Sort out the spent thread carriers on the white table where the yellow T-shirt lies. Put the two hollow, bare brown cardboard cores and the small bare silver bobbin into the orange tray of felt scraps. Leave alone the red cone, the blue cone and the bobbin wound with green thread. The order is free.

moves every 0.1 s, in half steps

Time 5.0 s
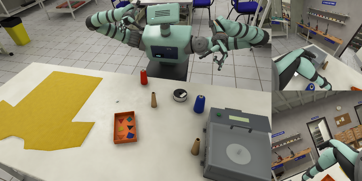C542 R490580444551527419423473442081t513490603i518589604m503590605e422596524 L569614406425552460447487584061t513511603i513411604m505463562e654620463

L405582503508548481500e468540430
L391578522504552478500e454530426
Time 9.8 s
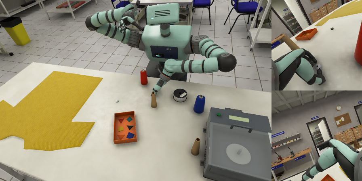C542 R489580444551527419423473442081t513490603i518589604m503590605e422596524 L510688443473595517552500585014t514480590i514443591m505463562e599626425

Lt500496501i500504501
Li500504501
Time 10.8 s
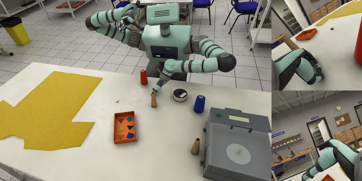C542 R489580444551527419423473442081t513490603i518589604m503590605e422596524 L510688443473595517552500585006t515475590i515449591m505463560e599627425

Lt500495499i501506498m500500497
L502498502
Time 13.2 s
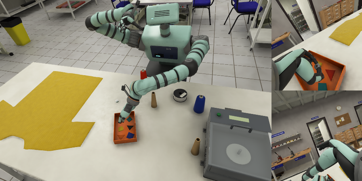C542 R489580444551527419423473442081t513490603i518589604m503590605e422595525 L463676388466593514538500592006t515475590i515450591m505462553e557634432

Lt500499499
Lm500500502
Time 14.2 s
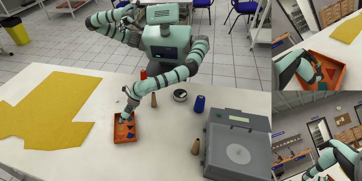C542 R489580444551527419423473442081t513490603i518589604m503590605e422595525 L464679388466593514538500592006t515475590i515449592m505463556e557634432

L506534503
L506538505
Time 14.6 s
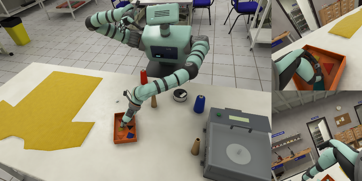C542 R489580444551527419423473442081t513490603i518589604m503590605e422596524 L464686388466593514538500592006t515475590i515449592m505463556e558639431

L504506502
hold
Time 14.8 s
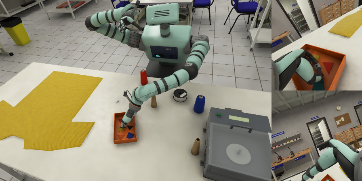C542 R489580444551527419423473442081t513490603i518589604m503590605e422595525 L464687388466593514538500592006t515475590i515449592m505463556e558639431

hold
hold
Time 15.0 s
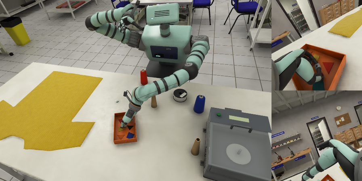C542 R489580444551527419423473442081t513490603i518589604m503590605e422596525 L464687388466593514538500592006t515475590i515449592m505463556e558639431

L502498502t500499500i500502499
L502500502t500499500i500501500
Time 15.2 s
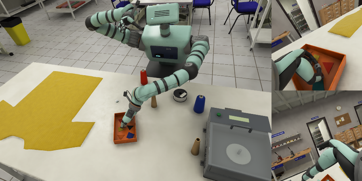C542 R489580444551527419423473442081t513490603i518589604m503590605e422596525 L464687388466593514538500592006t515475590i515449592m505463556e558639431

Lt500501500i500499500
Lt500502500i500498500
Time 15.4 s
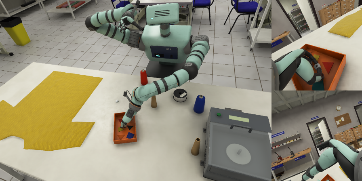C542 R489580444551527419423473442081t513490603i518589604m503590605e422596524 L464687388466593514538500592007t515476590i515449592m505463556e557639431

Lt500503501i500497500
Lt500504501i500497500
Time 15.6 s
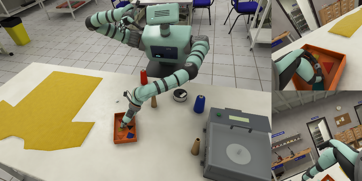C542 R489580444551527419423473442081t513490603i518589604m503590605e422596524 L464687388466593514538500592009t515477590i515447592m505462556e557639431

Lt499507501i499491500m500501502
Lt498508501i498491500m500501504
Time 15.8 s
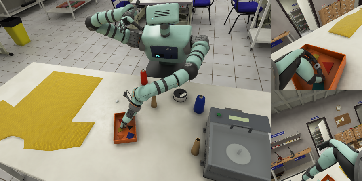C542 R489580444551527419423473442081t513490603i518589604m503590605e422596524 L464687388466593514538500592014t515480590i515443591m505463557e557639431

L504494504t498507501i498492500m500500505
L504482502t498505500i499495500m500500504
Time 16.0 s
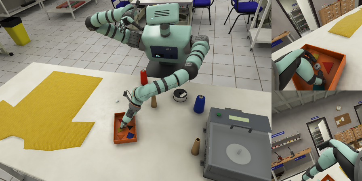C542 R489580444551527419423473442081t513490603i518589604m503590605e422596524 L464686388466593514538500592021t514484591i514438591m505463560e558639431

L504460502498500500500t499500500i500500499m500500503
L504432502496500500500t501492498i501508498m500500501
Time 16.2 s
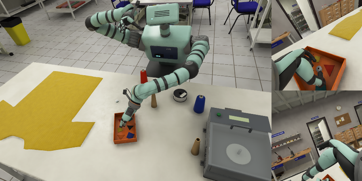C542 R489580444551527419423473442081t513490603i518589604m503590605e422596524 L464681388466593513538501592021t513484591i514438591m505463562e558637431

L508412505494500499500t500499500i500501500m500500501
L517400514494500499500t501499500i500500501
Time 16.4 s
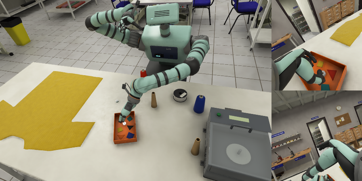C542 R489580444551527419423473442081t513490603i518589604m503590605e422595525 L465671388467594511538503592016t514481590i514441591m505463562e559631431

L532404524494498499500t501494499i501505499m500500499
L556424536t500499500i500501500m500500501
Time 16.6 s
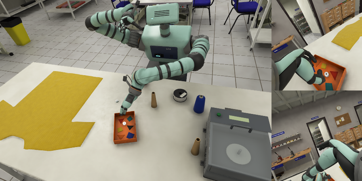C542 R489580444551527419423473442081t513490603i518589604m503590605e422596525 L469661391467594508537505593013t514479590i515443590m505463562e563624431

L577450549496500500500t500496499i501505499m500500499
L588472558494500499500t500502500i500497501m500500501
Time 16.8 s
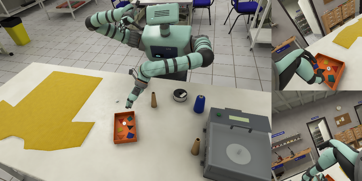C542 R489580444551527419423473442081t513490603i518589604m503590605e422596524 L478657397466594506537507593012t514478590i515444590m505463562e573618429

L592484561496500500500i499497501
L592488561496500500500i499497501
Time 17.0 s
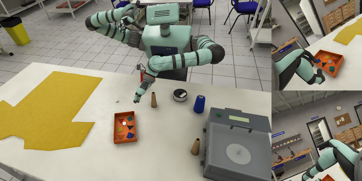C542 R489580444551527419423473442081t513490603i518589604m503590605e422596525 L488656403466594504537510592014t514479590i514441591m505463562e584614428

L590488560496500498500
L586490558496500498500t500501501
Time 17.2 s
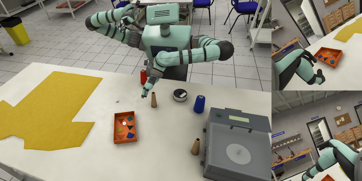C542 R489580444551527419423473442081t513490603i518589604m503590605e422596525 L498654410466594502537512592015t514480590i514441591m505463563e594611429

L575492551
L554494536498500498500
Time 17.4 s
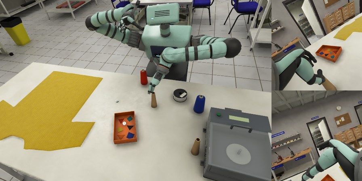C542 R489580444551527419423473442081t513490603i518589604m503590605e422596525 L505654415466594500537513592015t514480591i514441591m505463563e602610431

L532496522
L513498510
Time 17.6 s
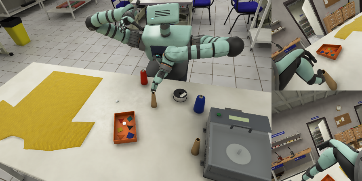C542 R489580444551527419423473442081t513490603i518589604m503590605e422596524 L508653416467594500537513592016t514480591i514441591m505463563e605609431

hold
L502498502
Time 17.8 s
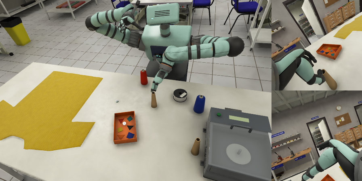C542 R489580444551527419423473442081t513490603i518589604m503590605e422596524 L508654416467594500537513592016t514480591i514441592m505463563e606609432

hold
Li500499501
Lt500504505i500494507m499500507
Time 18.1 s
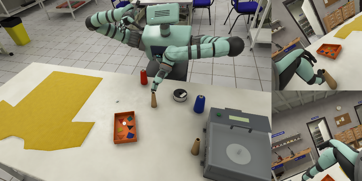C542 R489580444551527419423473442081t513490603i518589604m503590605e422596524 L508654416467594500537513592016t514481591i514440592m505463563e606609432

Lt500513512i501484513m499494523
Lt502524512i502476511m499471538
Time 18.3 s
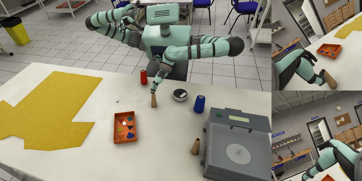C542 R489580444551527419423473442081t513490603i518589604m503590605e422596524 L508654416467594500537513592030t514488599i514429602m504462578e606609432

Lt500524508i505478505m501452534
Lt499518501m501453518
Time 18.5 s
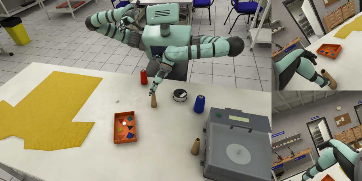C542 R489580444551527419423473442081t513490603i518589604m503590605e422596524 L508654416467594500537513592071t515505605i517413605m505430605e606609432

Lt498508499i504495499m501474503
Lt498503499m500488500
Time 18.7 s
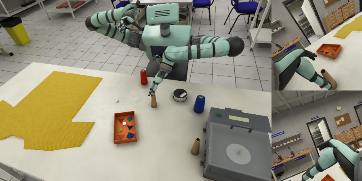C542 R489580444551527419423473442081t513490603i518589604m503590605e422596524 L508654416467594500537513592081t513509604i519412605m505414605e606609432

Lm500496500
hold
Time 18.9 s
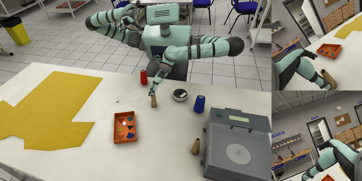C542 R489580444551527419423473442081t513490603i518589604m503590605e422596524 L508654416467594500537513592081t513510603i520413605m505411605e606609432

L502500502t500492501i500504500m500506500
L502510502t500486501i500509500m500512500
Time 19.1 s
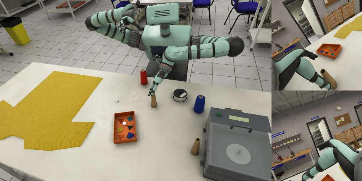C542 R489580444551527419423473442081t513490603i518589604m503590605e422596524 L508654416467594500537513592078t513506604i520417606m505414605e606609432

L502520502t500485501i500510500m500512500
L502524502t500488500m500512500
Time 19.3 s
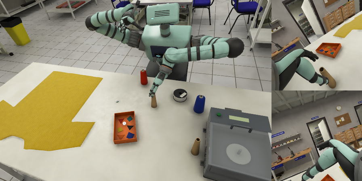C542 R489580444551527419423473442081t513490603i518589604m503590605e422596524 L508657416467594500537512592061t513496605i519424606m505422605e606610431

L500526502t500488500i501507499m500512500
L500528502t500494500i500510500m500511500
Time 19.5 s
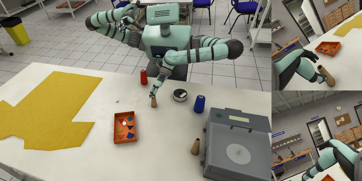C542 R489580444551527419423473442081t513490603i518589604m503590605e422596524 L508661416467594500537512592049t513490605i520428605m505430605e605612430

L502528502t500495500i500509500m500505500
L502526502i500505500m500504500
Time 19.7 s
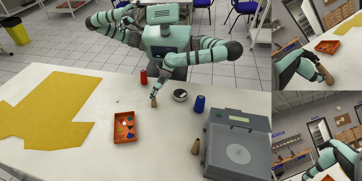C542 R489580444551527419423473442081t513490603i518589604m503590605e422596524 L508664417467594500537512592042t513488605i520434606m505433605e605613430

L502524502i500500499m500502500
L502518502t501490499i500504500m500506499
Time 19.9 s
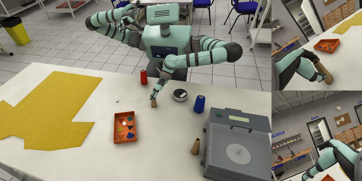C542 R489580444551527419423473442081t513490603i518589604m503590605e422596524 L508667417467594500537512592040t513487605i520434605m505435605e604615429

L502512502t500499500i500501500m500501500
Lm500499500
